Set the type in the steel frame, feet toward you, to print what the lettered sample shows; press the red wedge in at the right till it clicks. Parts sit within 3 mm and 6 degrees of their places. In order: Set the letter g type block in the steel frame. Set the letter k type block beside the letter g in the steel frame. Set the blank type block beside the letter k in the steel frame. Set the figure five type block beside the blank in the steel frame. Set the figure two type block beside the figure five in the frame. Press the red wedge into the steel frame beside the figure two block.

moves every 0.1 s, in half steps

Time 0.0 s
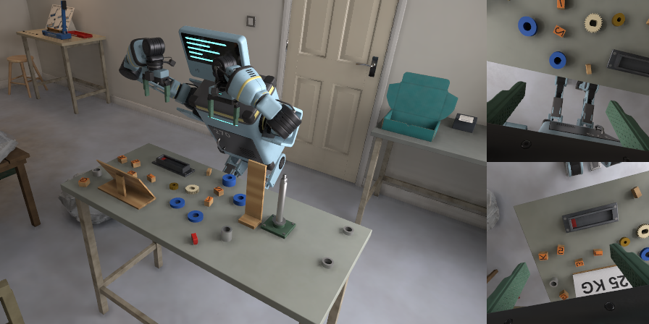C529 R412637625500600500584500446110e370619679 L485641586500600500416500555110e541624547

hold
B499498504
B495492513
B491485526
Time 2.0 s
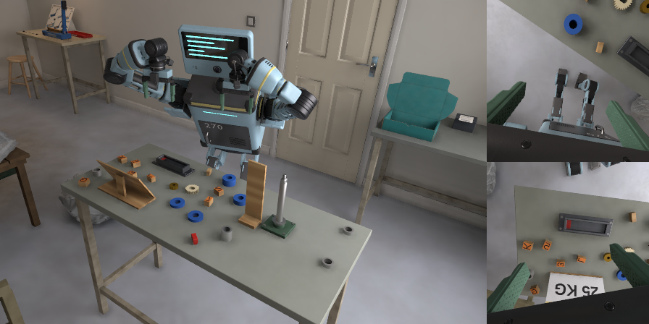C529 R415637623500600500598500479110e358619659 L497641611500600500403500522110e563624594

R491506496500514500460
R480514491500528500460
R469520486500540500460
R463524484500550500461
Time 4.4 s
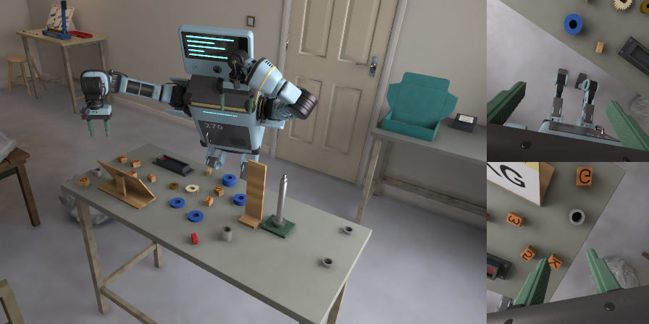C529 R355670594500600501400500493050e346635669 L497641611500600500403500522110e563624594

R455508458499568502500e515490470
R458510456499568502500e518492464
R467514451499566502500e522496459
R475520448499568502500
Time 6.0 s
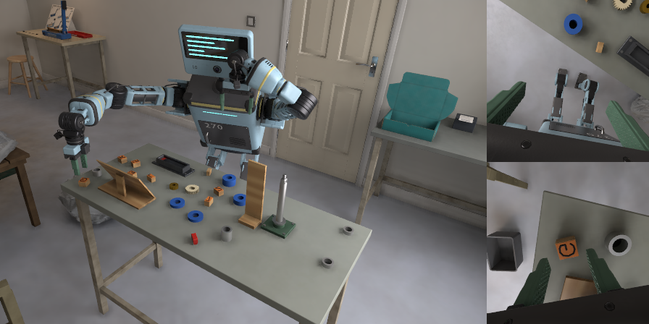C529 R344697566500600500511500599050e360642642 L497641611500600500403500522110e563624594

R500500500
hold
R500502500
R503514499
R505528498
R505538498
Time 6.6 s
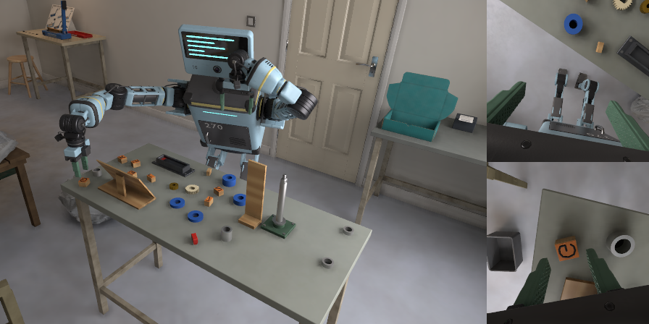C529 R344700566500600500511500599050e359644641 L497641611500600500403500522110e563624594

R503542499499498502500
R501538498
R501530498
R503520499
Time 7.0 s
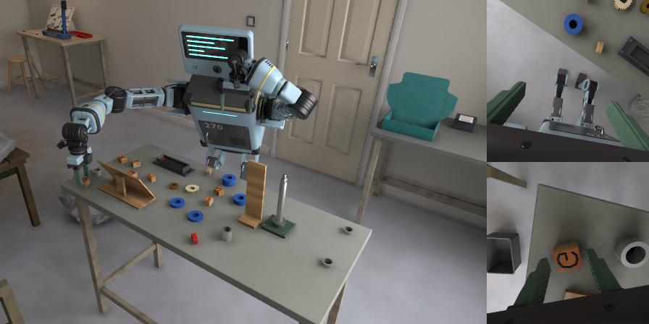C529 R345709565500600500510500599050e359647641 L497641611500600500403500522110e563624594

R502512501
hold
R500502500
R500502500500500500472
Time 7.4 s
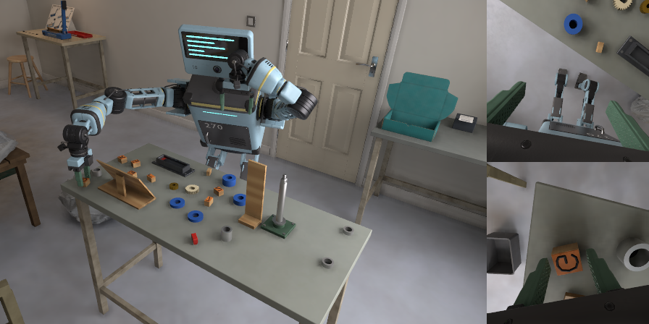C529 R345710565500600500510500599050e359648641 L497641611500600500403500522110e563624594

hold
hold
hold
hold
hold
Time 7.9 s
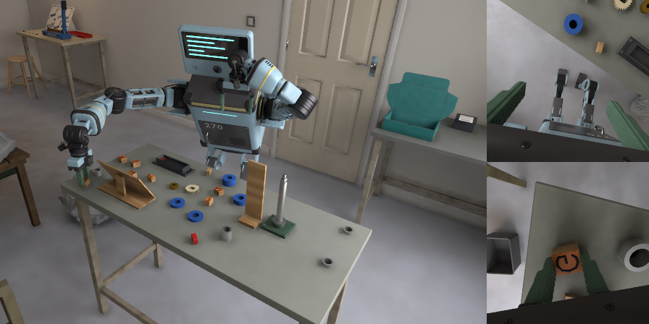C529 R345710565500600500510500599033e358648641 L497641611500600500403500522110e563624594

R500478500
R500456500500498500500
R501434503500484500500
R505422509501466498500
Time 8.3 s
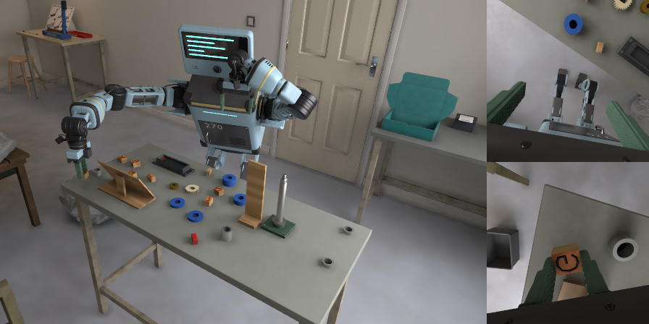C529 R345699566500600500501500600033e359644642 L497641611500600500403500522110e563624594

R511416529501452498500
R520422550500442500500
R529442574500436500500
R537464590503436499500
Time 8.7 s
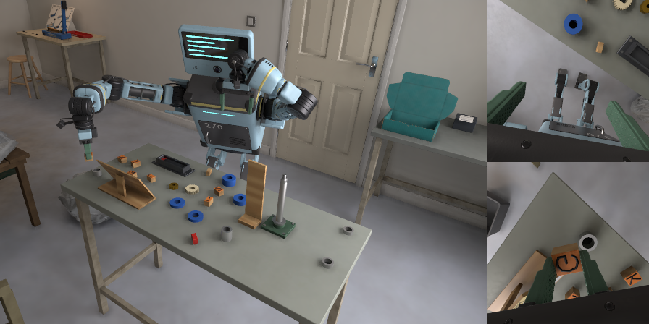C529 R350684579499600499458500591033e352637654 L497641611500600500403499522110e563624594

R544484594503436497500e457496584
R555496589502436496500e465502576
R570502579501436498500e473516558
R583502565501436498500e482518536
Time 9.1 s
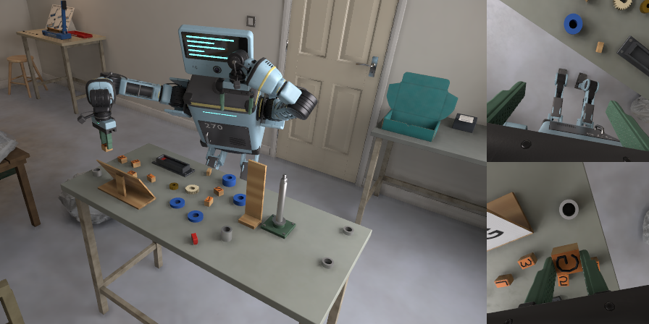C529 R364683597499600499420500560033e344638671 L497641611500600500403500522110e563624594

R594500550503436499500e493512512
R600500535503436499500e503496493
R605502524503436499500
R608500517501436498500
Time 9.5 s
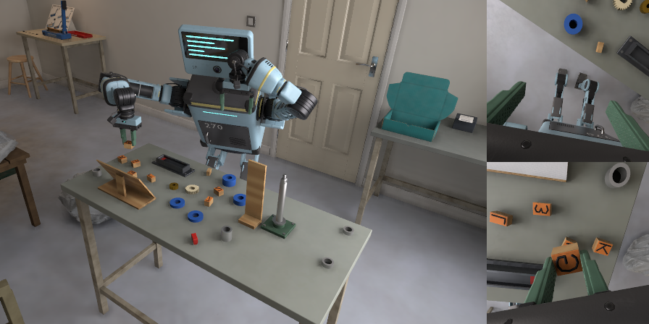C529 R386683604499600500401499514033e345638670 L497641611500600500403500522110e563624594

R607502510501436498500
R607502505501436498500
R608504502501438498500e537480440
R607504501501438498500e542480438
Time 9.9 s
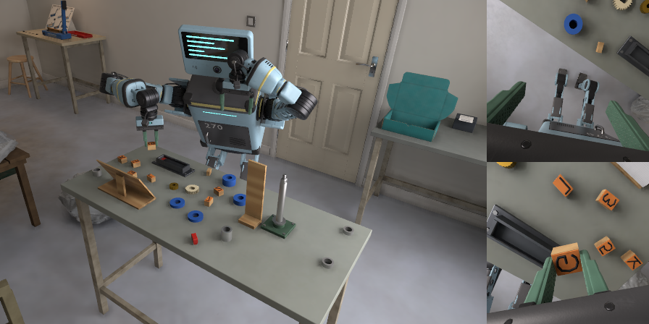C529 R410684604499600500406499466033e351634658 L497641611500600500403500522110e563624594

R607508501501436498500e549484434
R602516501501438498500e550492435
R591526501499442497500e551502439
R576532501498448499500e545510448
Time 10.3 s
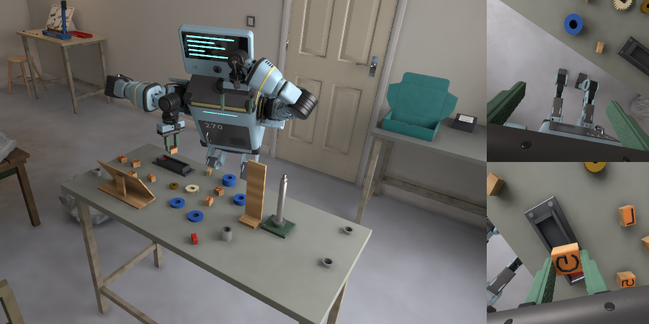C529 R431688604500600500431500427033e362632643 L497641611500600500403500522110e563624594

R552536501500458500500e529514463
R530536500501470498500e517516477
R513524501501484498500
hold
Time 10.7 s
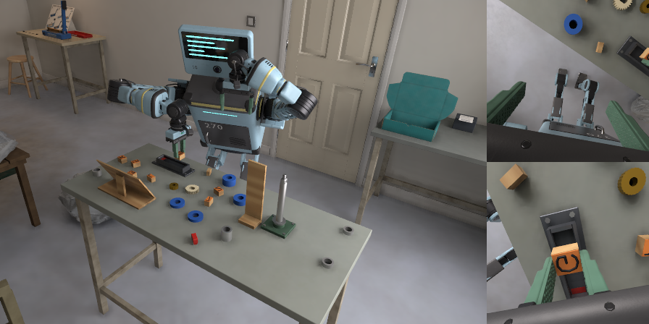C529 R437694604500600501446501416033e367635637 L497641611500600500403500522110e563624594

hold
hold
R503506499
R505512498498500499500
R507518499
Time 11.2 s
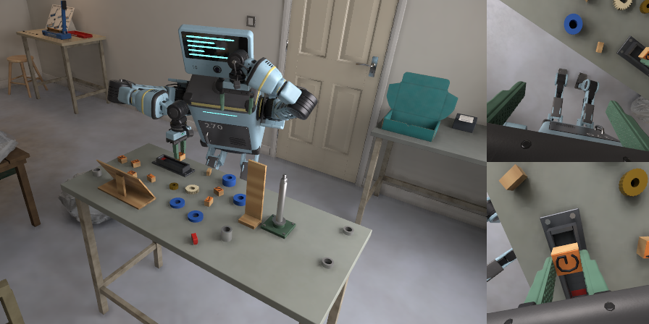C529 R438695604500600500446500416033e367636636 L497641611500600500403500522110e563624594

R507520499
R505524498
R504526500
R502524501
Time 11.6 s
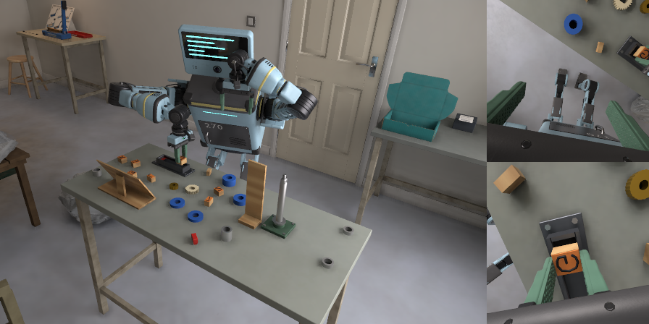C529 R439700604501600500446500416033e368638635 L497641611500600500403500522110e563624594

R502518501
R503514499
R503512497
R503510497
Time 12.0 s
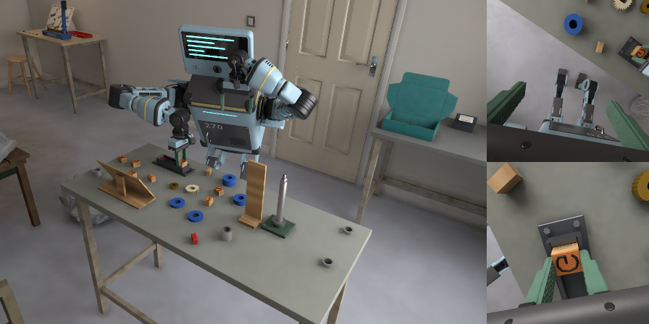C529 R440704604501600500446500416033e368640634 L497641611500600500403500522110e563624594

R501508498
R500506500
R500504500499500502500
hold
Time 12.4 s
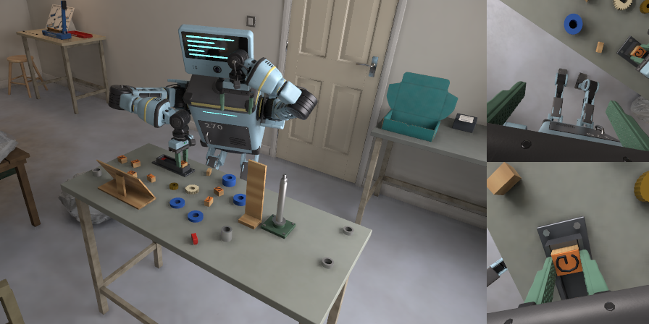C529 R440705603500600499446500416033e369641633 L497641611500600500403500522110e563624594

hold
R500502500500500500517
hold
hold
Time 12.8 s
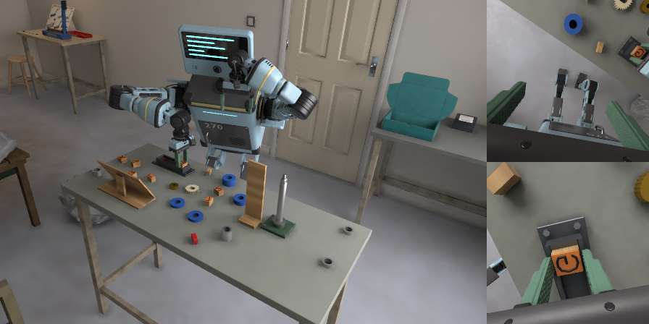C529 R440705603500600499446500416047e369641633 L497641611500600500403500522110e563624594

hold
R500490500
R500470500
R494452499500492500500
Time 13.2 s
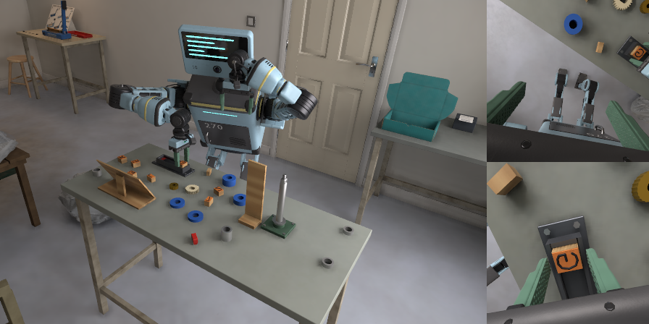C529 R440703603500600499446499416050e369639633 L497641611500600500403500522110e563624594

R486438503500480500500e489470519
R467436505502470501500e476472531
R441442511502460501500e456488546
R419456515503454499500e440500561
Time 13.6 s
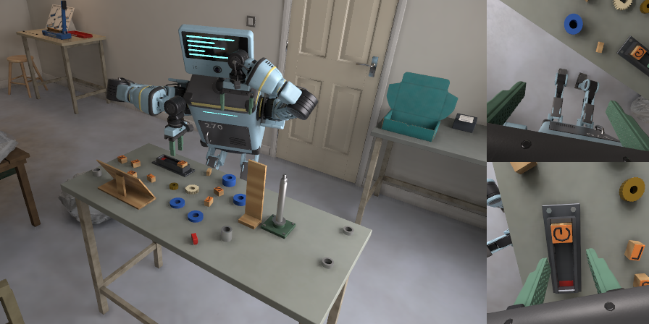C529 R432689605500600500466500406050e363635641 L497641611499600500403499522110e563624594

R410470517500454500500
R407482518500454500500
R407490518502454501500
R405496517502454501500
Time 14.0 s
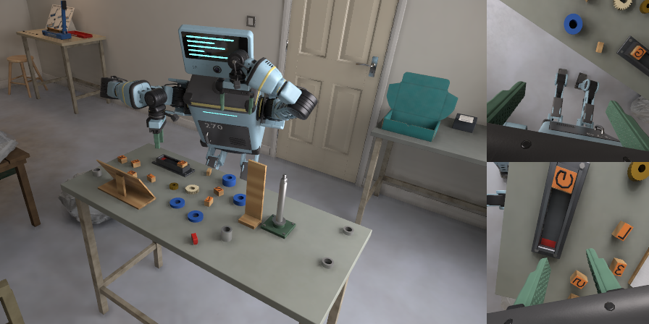C529 R412684609500600500501500400050e350639656 L497641611499600500403499522110e563624594

R403500517500454500500
R405504517500456500500e464524572
R405506517500454500500e471520570
R408512516499454502500
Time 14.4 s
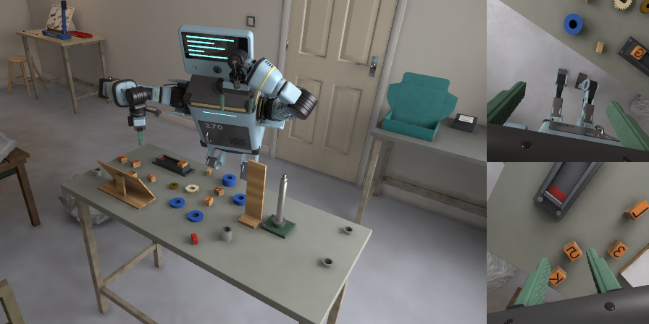C529 R390685613501600500535500406050e342645673 L497641611500600500403499522110e563624594

R408520516499454502500
R415528515502456501500
R429540513502460501500
R450544509500466500500
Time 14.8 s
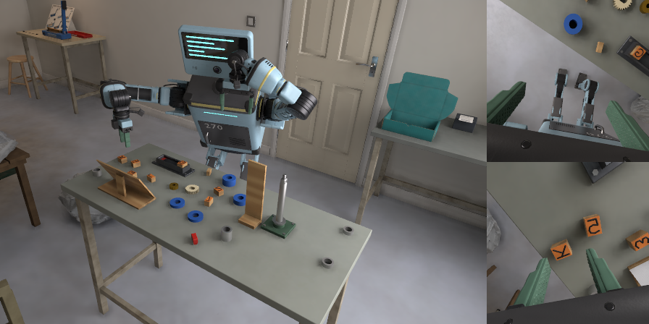C529 R372691617500600500564500423050e339652685 L497641611500600500403499522110e563624594

R472544505500474500500
R488532501499484502500
R497514501499492502500
hold
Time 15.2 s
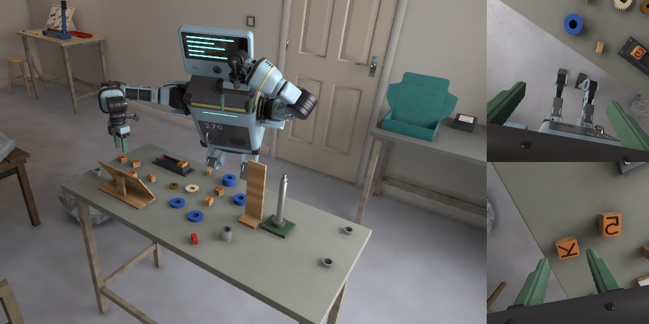C529 R368698618500600500574500433050e338654689 L497641611500600500403500522110e563624594

hold
R498512499
R499526497
R496536498
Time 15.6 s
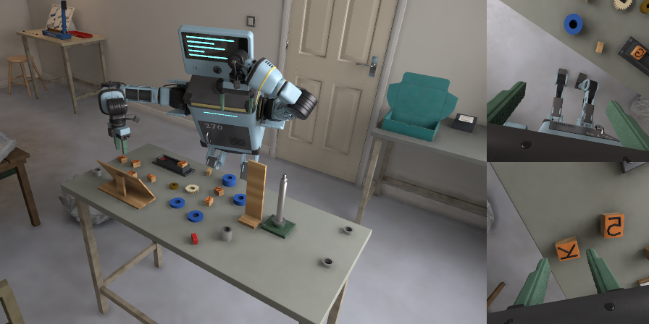C529 R368701618500600500574500433050e338655689 L497641611500600500403500522110e563624594

R496538498
R498534499
R500526500
R500518500e497494501
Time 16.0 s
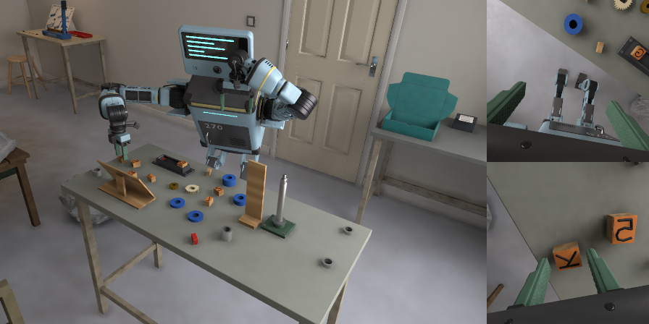C529 R367708617500600500574500433050e338657689 L497641611500600500403500522110e563624594

R500512500e502496501
R500506500500502500500
R500504500
hold
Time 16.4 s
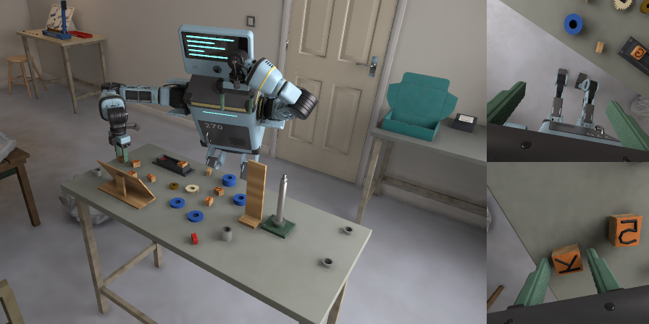C529 R367710617500600500573500432050e338656689 L497641611500600500403500522110e563624594

R500500500500500500472
hold
R500500500
hold
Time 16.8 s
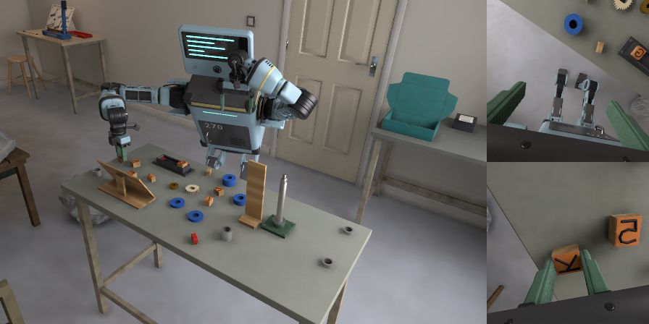C529 R367710617500600500573500432033e338656689 L497641611500600500403500522110e563624594

hold
hold
R500478500
R500456500500502500500
R505436498500512500500
